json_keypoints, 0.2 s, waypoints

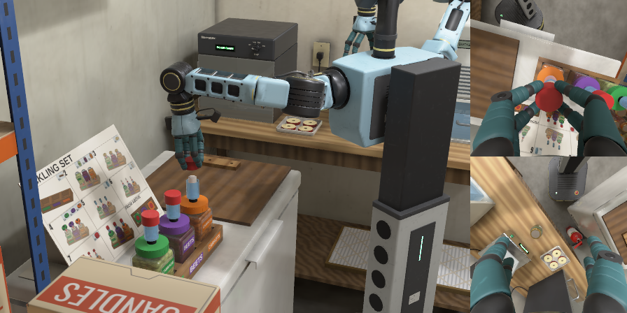R 346 -218 359, 0 0 -100, 0 100 0, 112, tips 19 -66 131, 19 66 131, -19 66 131, -19 -66 131. L 93 612 252, -9 -11 -99, -76 65 0, 15, tips 19 16 129, 19 -15 129, -19 -18 130, -19 19 130. Base. Camera -1202 1355 905, 76 -51 -40, -56 -83 0
{"right": {"points": [346.5, -218.6, 478.6, 346.3, -284.3, 358.5, 346.4, -152.6, 358.6], "thumb": [18.6, -65.9, 131.2], "index": [18.6, 65.7, 131.2], "middle": [-18.6, 65.7, 131.2], "ring": [-18.6, -65.7, 131.2]}, "left": {"points": [104.0, 625.2, 370.8, 79.9, 623.2, 252.0, 106.3, 600.5, 252.1], "thumb": [19.0, 15.9, 128.8], "index": [18.6, -15.1, 129.0], "middle": [-18.6, -18.2, 130.1], "ring": [-18.6, 19.4, 130.3]}, "base": [0.0, 0.0, 0.000]}

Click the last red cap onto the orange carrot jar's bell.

{"right": {"points": [346.9, -218.7, 478.5, 346.7, -284.3, 358.3, 346.8, -152.6, 358.6]}, "left": {"points": [99.0, 627.8, 369.4, 79.6, 621.4, 250.7, 95.0, 608.3, 250.6], "thumb": [18.2, 6.9, 125.3], "index": [18.6, -0.4, 123.0], "middle": [-18.6, 0.7, 122.1], "ring": [-18.6, -0.8, 121.6]}, "base": [0.0, 0.1, 0.000]}
